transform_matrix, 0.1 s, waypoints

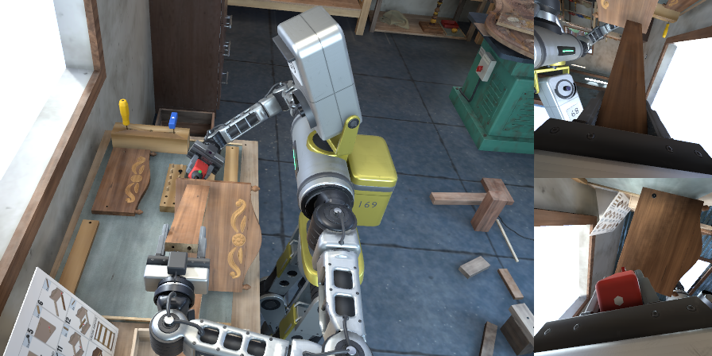R 362 -195 194, 21 97 13, -86 25 -45, 42. L 351 268 455, -1 -100 4, 100 -1 0, 60. Base. Camera 282 883 1166, -9 -74 -67, -99 2 11
right matrix: 0.464 -0.860 0.212 0.362 0.020 0.249 0.968 -0.195 -0.885 -0.445 0.133 0.194; gripper: 0.042
left matrix: -0.002 1.000 -0.012 0.351 -0.041 -0.012 -0.999 0.268 -0.999 -0.002 0.041 0.455; gripper: 0.060
base: 0.000 0.000 0.000

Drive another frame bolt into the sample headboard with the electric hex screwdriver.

right matrix: 0.467 -0.860 0.206 0.363 0.031 0.249 0.968 -0.188 -0.883 -0.446 0.143 0.198; gripper: 0.032
left matrix: 0.002 1.000 -0.011 0.350 -0.037 -0.011 -0.999 0.263 -0.999 0.002 0.037 0.454; gripper: 0.050
base: 0.001 0.000 0.000
